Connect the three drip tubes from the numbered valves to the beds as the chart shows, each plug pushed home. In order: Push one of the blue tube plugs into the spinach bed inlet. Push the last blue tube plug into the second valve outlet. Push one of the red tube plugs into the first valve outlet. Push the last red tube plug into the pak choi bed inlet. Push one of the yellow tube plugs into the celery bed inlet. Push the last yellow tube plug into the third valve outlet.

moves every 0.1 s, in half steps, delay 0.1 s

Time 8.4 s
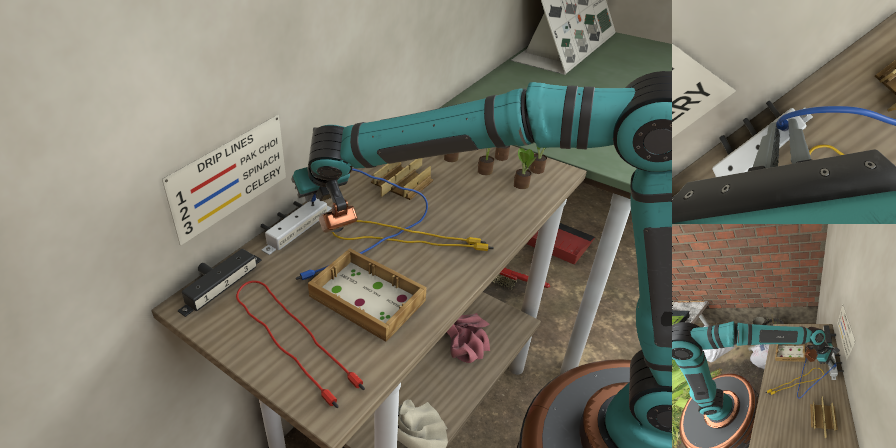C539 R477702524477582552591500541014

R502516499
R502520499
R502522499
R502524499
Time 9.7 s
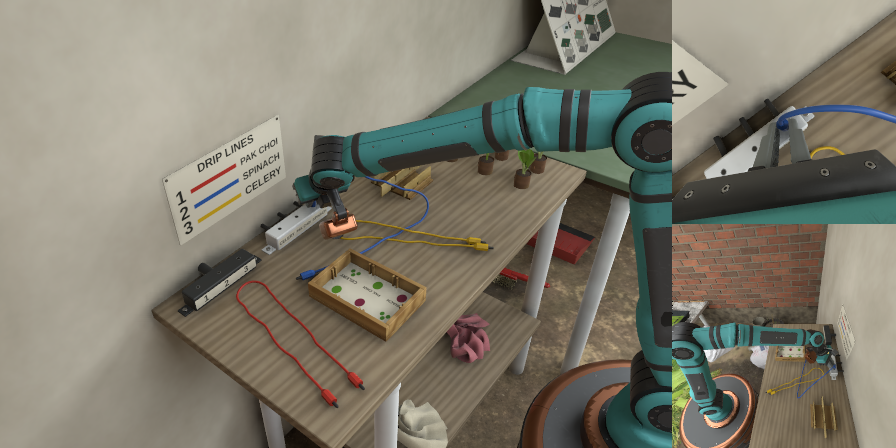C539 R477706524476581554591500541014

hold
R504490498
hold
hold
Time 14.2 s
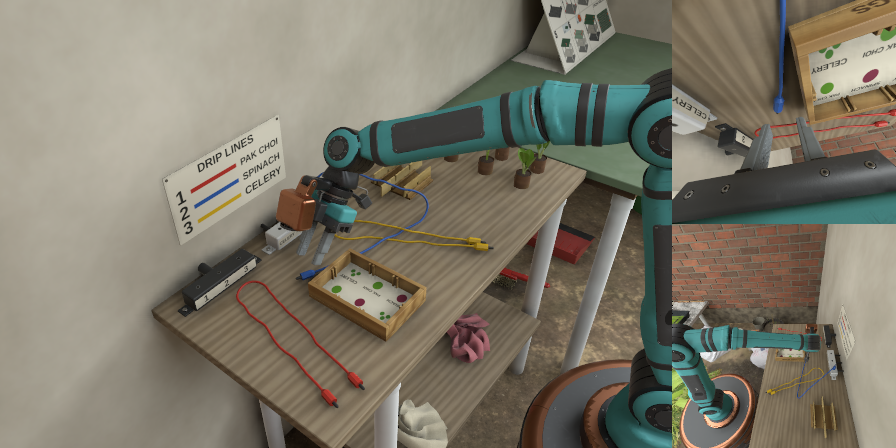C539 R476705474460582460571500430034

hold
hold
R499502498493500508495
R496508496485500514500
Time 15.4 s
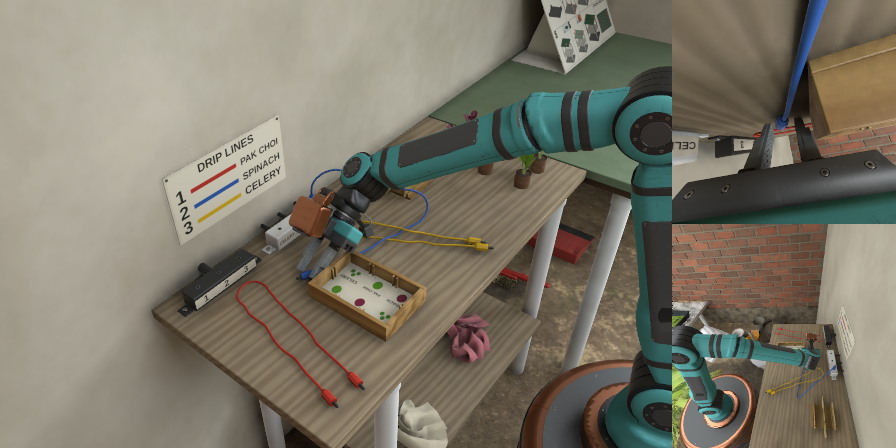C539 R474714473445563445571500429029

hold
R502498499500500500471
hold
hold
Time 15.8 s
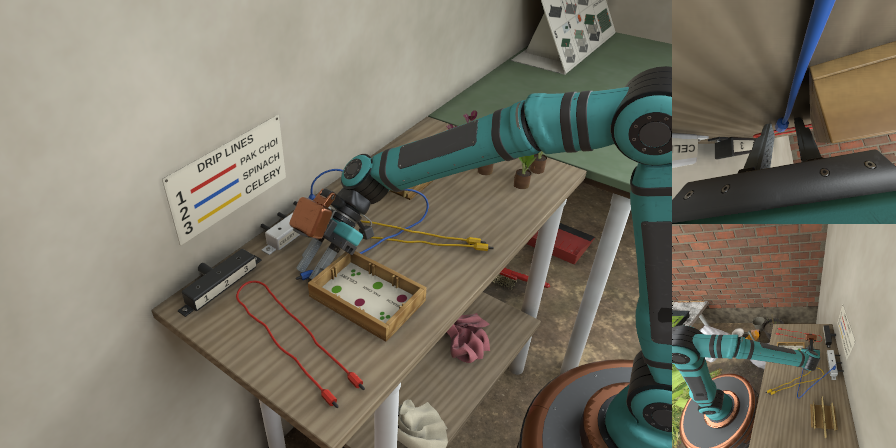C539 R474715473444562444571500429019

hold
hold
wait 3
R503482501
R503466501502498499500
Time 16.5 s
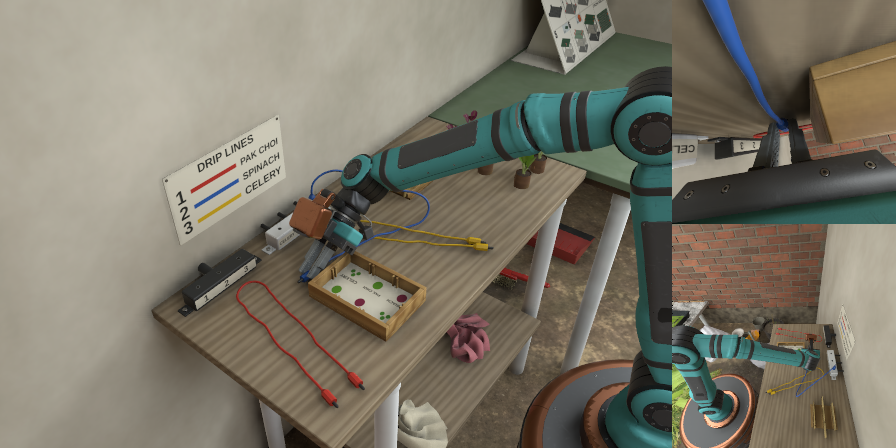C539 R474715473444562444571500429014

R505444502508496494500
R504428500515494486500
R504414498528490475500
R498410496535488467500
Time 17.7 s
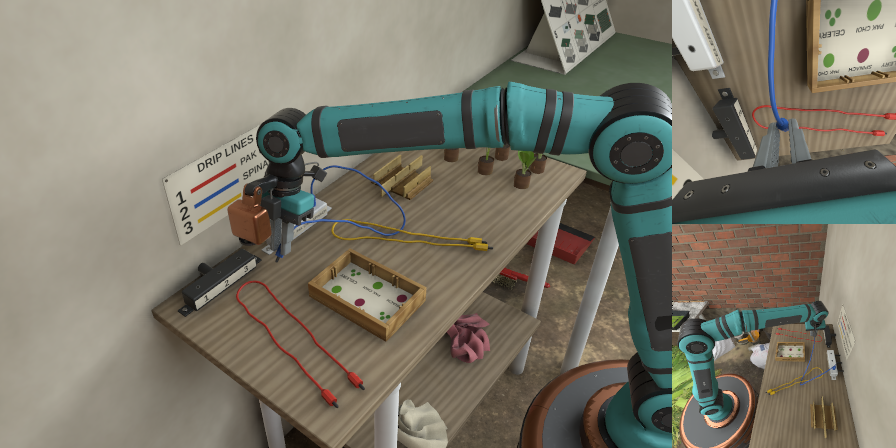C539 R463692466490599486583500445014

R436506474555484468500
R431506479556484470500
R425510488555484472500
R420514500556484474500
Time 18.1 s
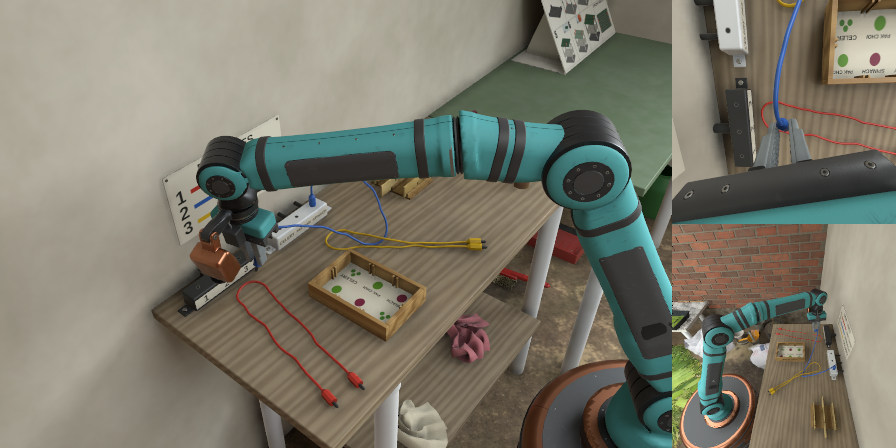C539 R451694461510598518588500453014

R422518519552484479500
R428520536545486482500
R444516544536490487500
R456514542524492490500
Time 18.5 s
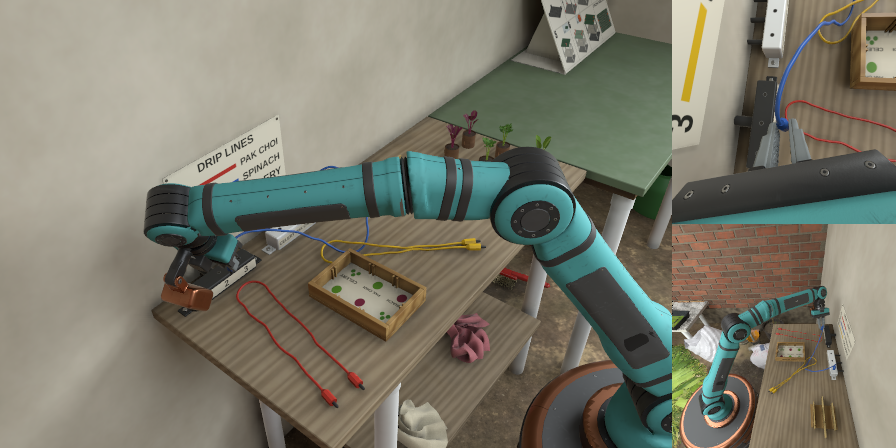C539 R438697463520586547592500462014

R469510531515496495500
R479506521
R490502512
hold
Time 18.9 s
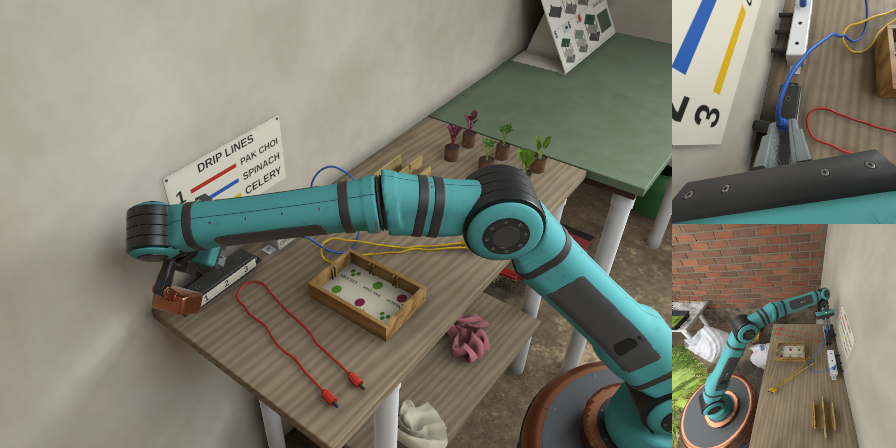C539 R431699469522579557594500465014

hold
hold
R502504499
R502512499
R502516499
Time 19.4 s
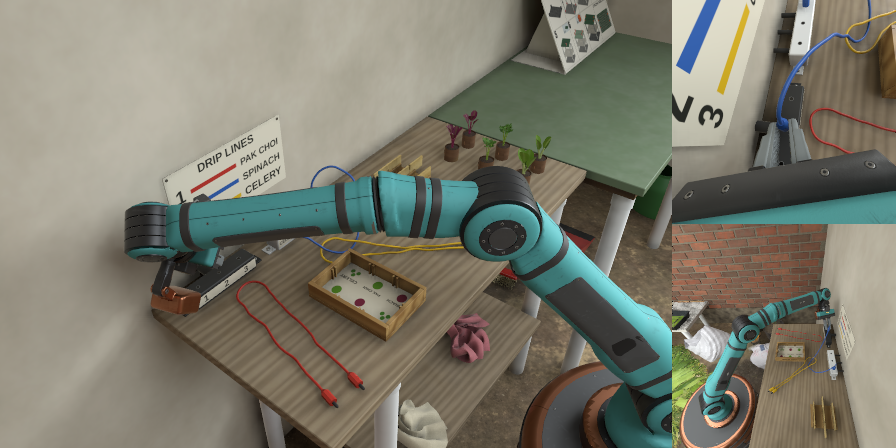C539 R430700470522579557594500465014

R502516499
R504516498
R504516498
R502516499
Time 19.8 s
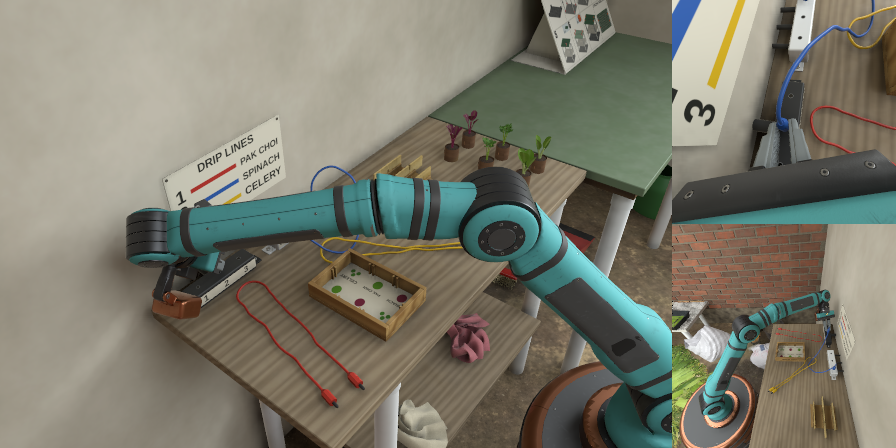C539 R430703470522579557594500465014

R503522501
R503526501
R503526501
R503532501
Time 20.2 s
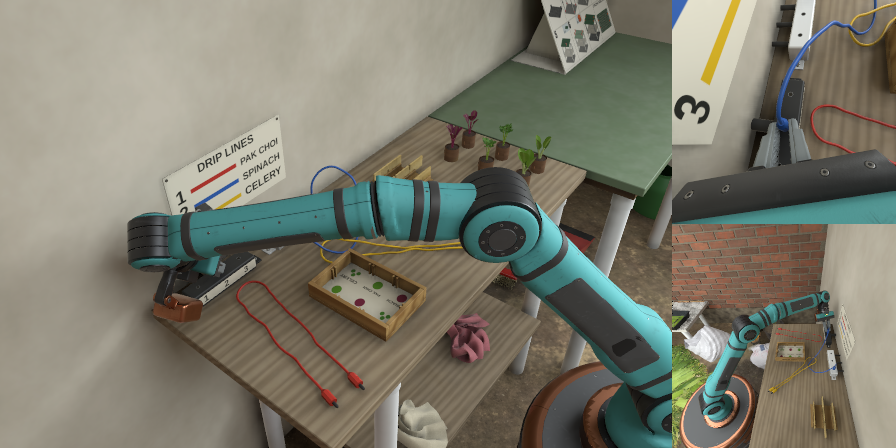C539 R430704470521578558594501465014

R503536501
R503536501
hold
R503528501496500500500
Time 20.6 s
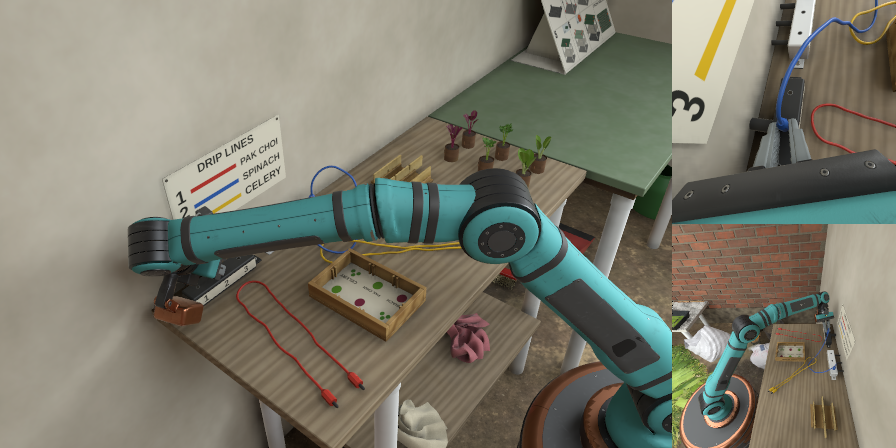C539 R430706470522578559594501465014

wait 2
R503514501
R503504501
R503496501
R503490501
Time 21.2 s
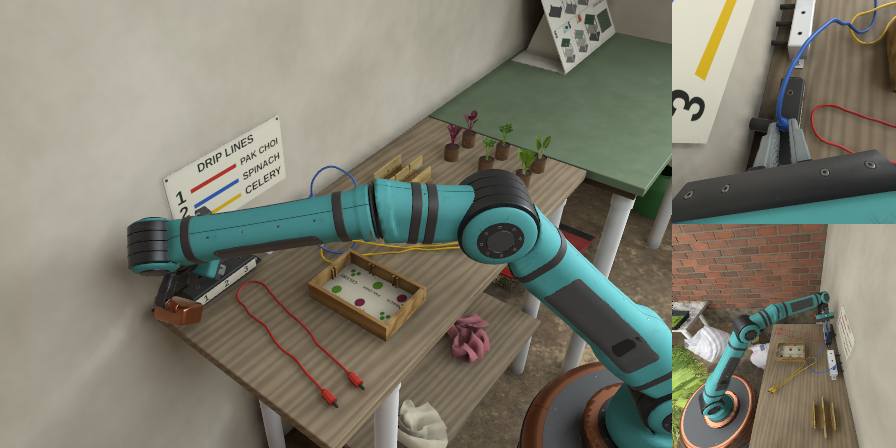C539 R430706470522578559594500465014

R503488501
hold
hold
R504494500500500500500
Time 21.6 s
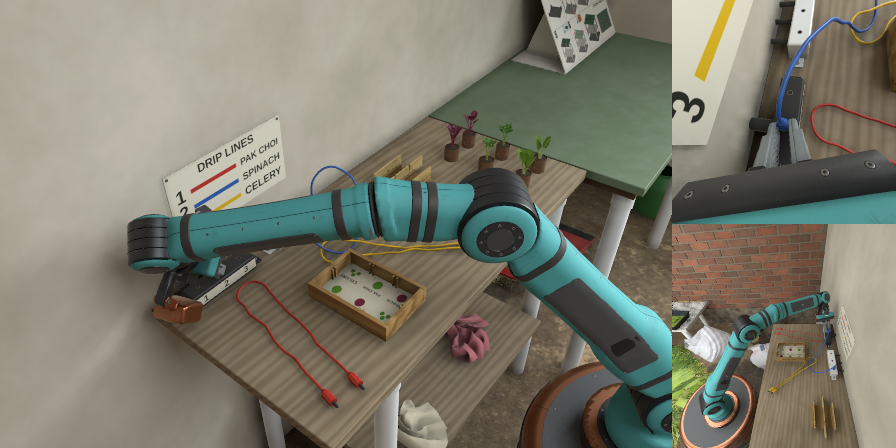C539 R430706470522579558594500465014

hold
hold
hold
R502496499500500500500
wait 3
R503496501500500500520
hold
hold
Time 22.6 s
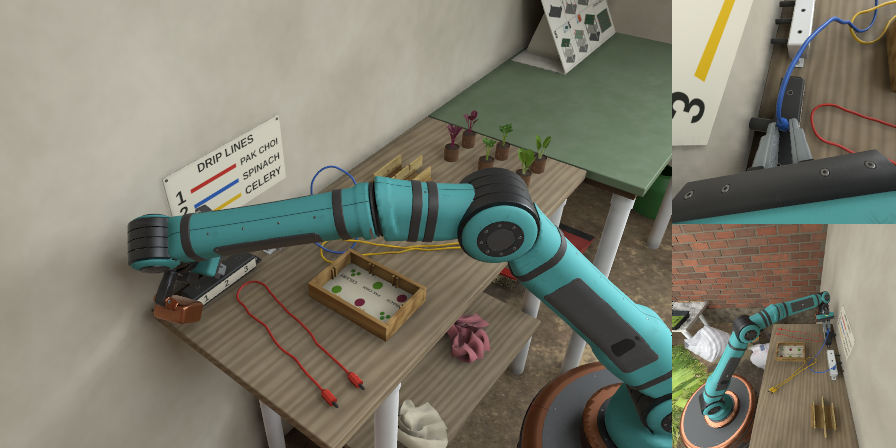C539 R430706470522579557594500465027

hold
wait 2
R499480489501500502500
R496462478
R490438458496496502500
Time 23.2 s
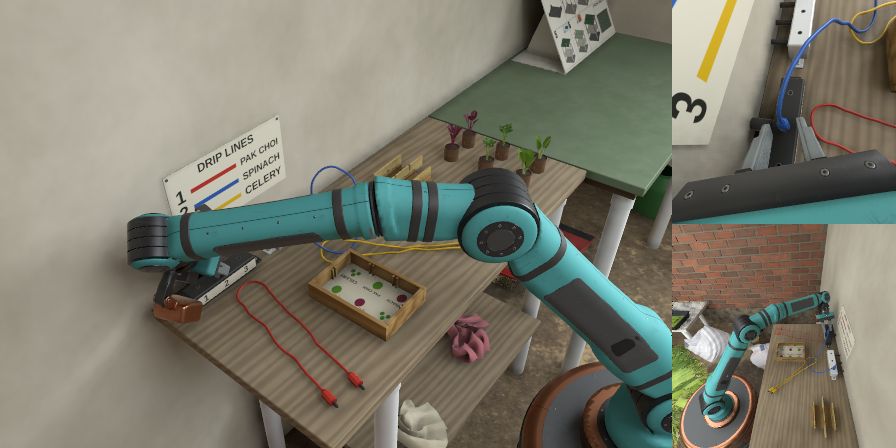C539 R430705469522579558594500465034

R495428440488490504500
R522434419477480507500
R559448403463472512500
R590466399453464513500
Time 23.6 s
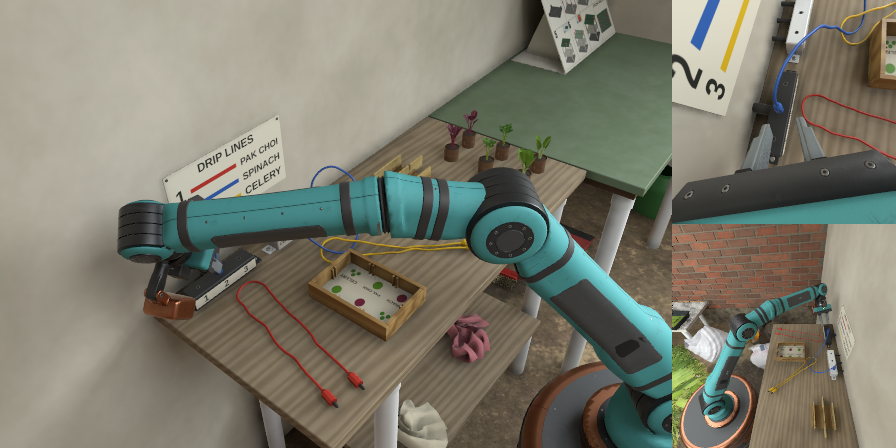C539 R430695459516584552596499471034

R605484401443458511500
R611498404436454507500
R614506407432450503500
R618508410429450497500
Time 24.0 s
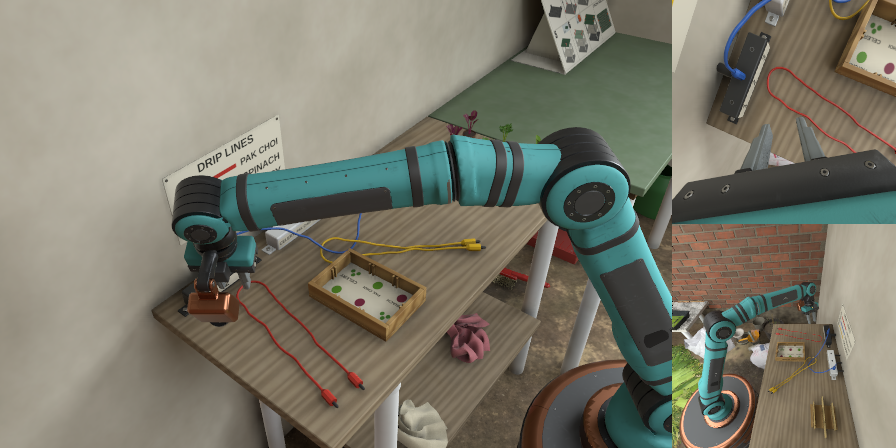C539 R447692442502597525600499496034

R621508411429448493500
R624508413429450488500
R628508411431450483500
R633512413435450477500
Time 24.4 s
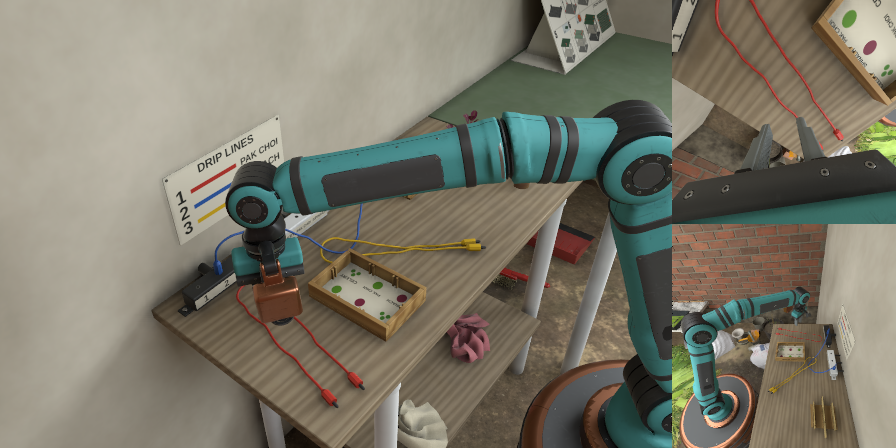C539 R467694427504599486597500526034

R636514414438452475500
R631520421447458475500
R616526433457464477500
R584538453470474479500
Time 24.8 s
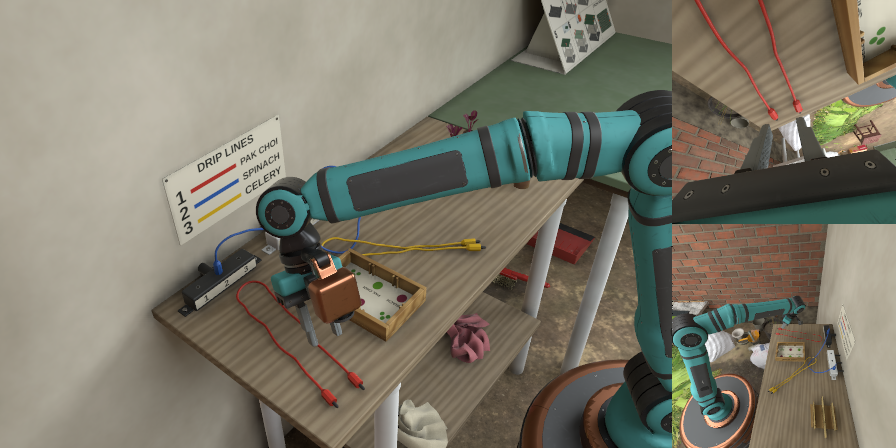C539 R489697413524587458586500551034

R551548472479482484500
R525544487488488490500
R511534495493494495500
hold
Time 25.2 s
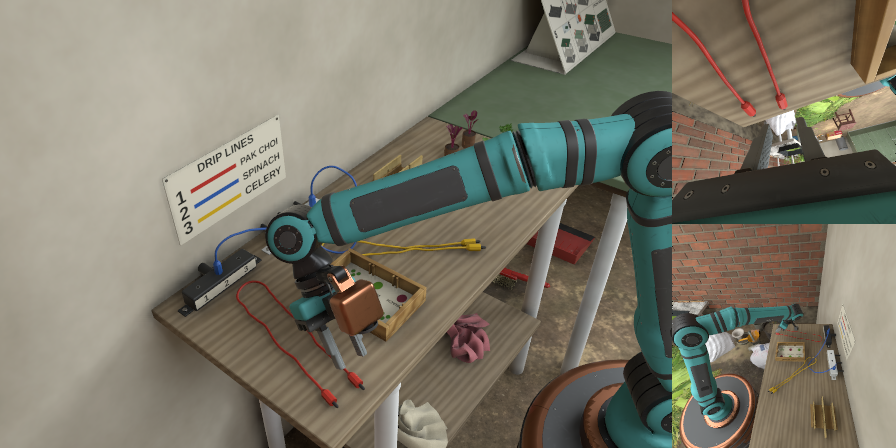C539 R497705408536579451580500560034

R504506500
hold
hold
R502498499
hold
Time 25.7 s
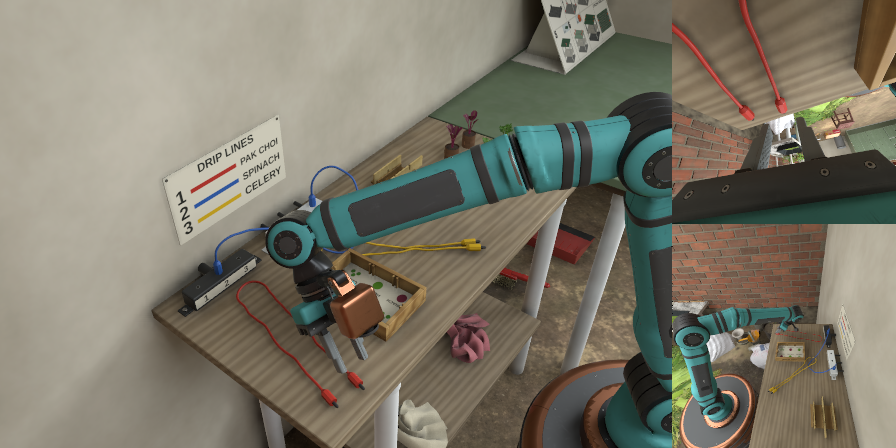C539 R498706408537579451580500560034

hold
R504504498493500495500
R506510495485500487500
R506520495475500481500
R506524495472500480500
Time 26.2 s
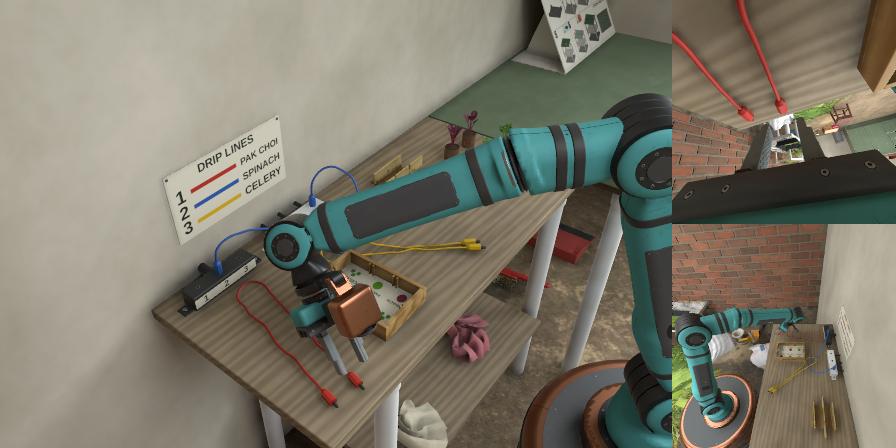C539 R498708408540575447580500560034

R505528497472500480500
R505528497478500482500
R504526498485500487500
R504520498489500492500
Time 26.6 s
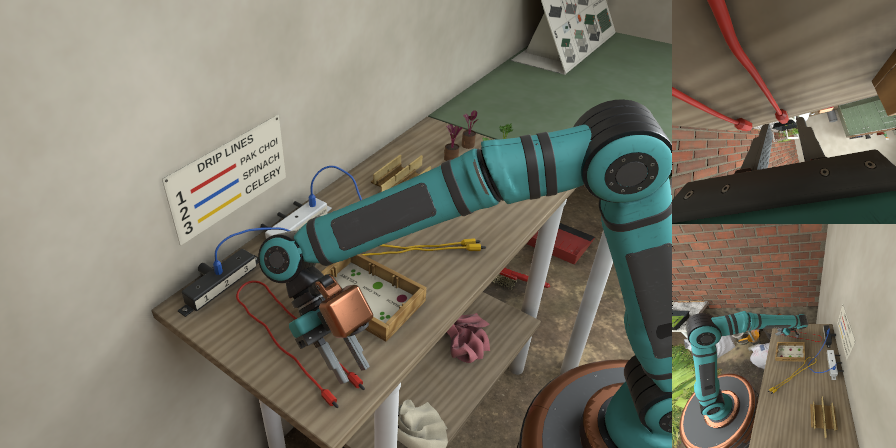C539 R498713407548561437580500560034

hold
R503504501
hold
R502498499500500500466
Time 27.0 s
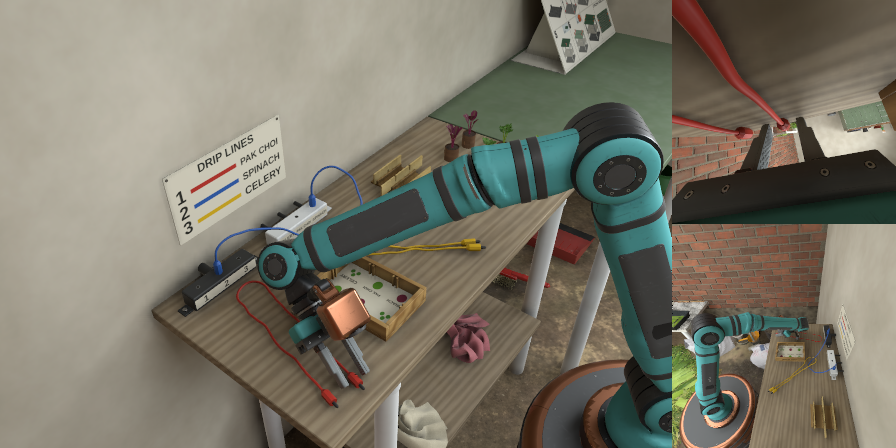C539 R498715407549557434580500560034

hold
hold
hold
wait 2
R503484501
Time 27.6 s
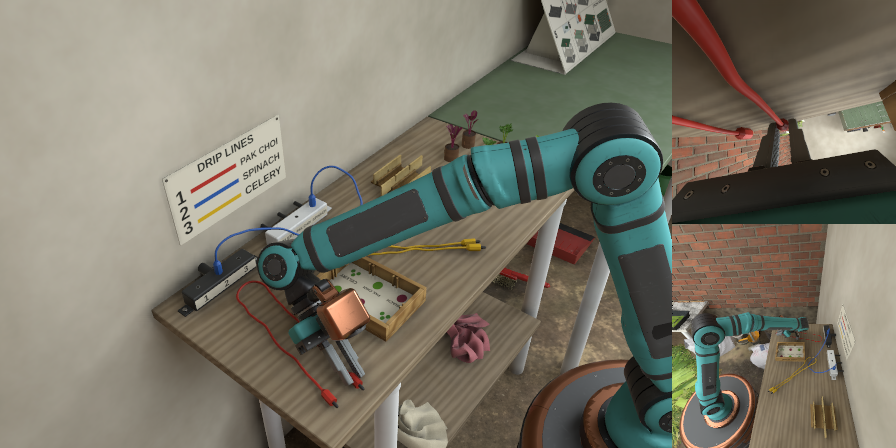C539 R498715407549557434580500560014

R503468501501500502500
R503442501507500505500
R499424503514500511500
R487408511525500519500
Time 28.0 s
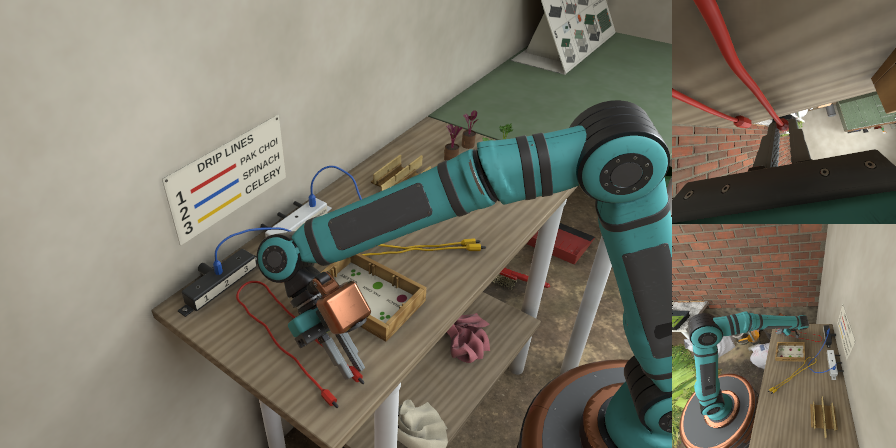C539 R498710407549559436580500560014

R472402521532500524500
R446418536538500530500
R423440547541500533500
R406466558545500536500
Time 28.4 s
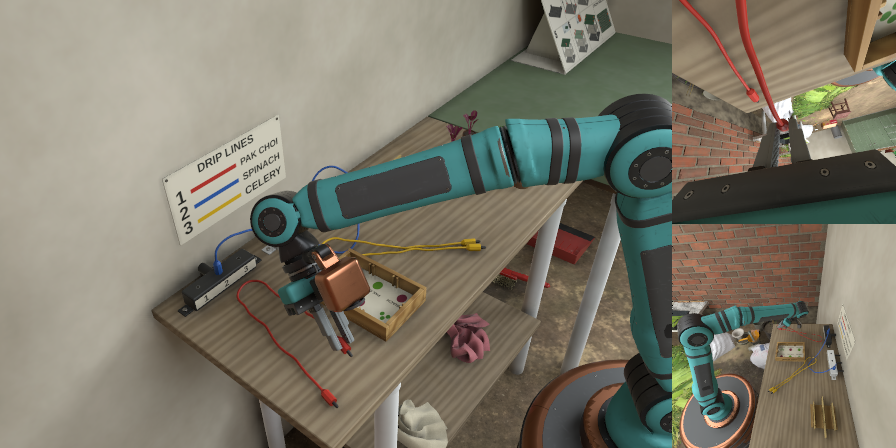C539 R492695411539576449580500560014

R402482563547500535500
R401492565547498537500
R403498564548498538500
R403502564548498538500
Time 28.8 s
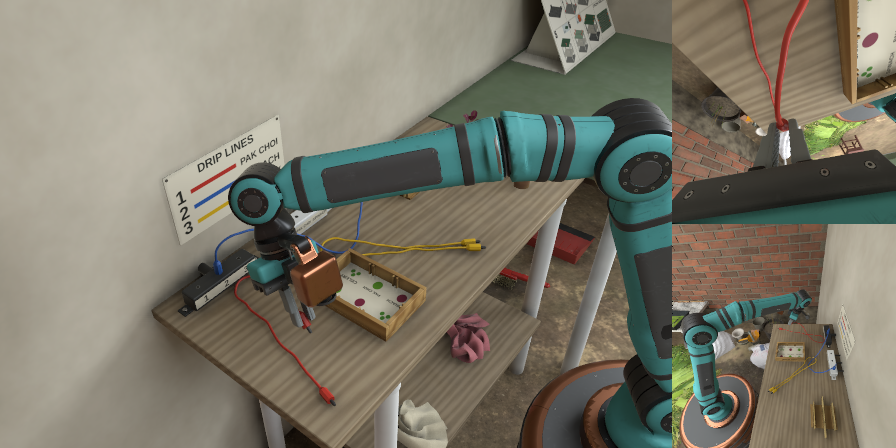C539 R476692422522593472579500561014

R402504563549498540500
R403506564548498538500
R401506565548498538500
R400506568548498538500
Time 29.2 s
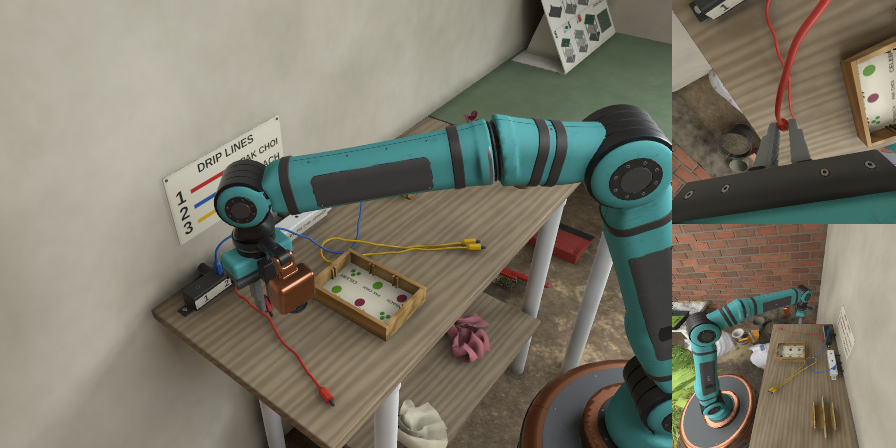C539 R459693433501600499579500561014

R398506569548498538500
R396510570546498538500
R395512572545498536500
R403516571538496532500
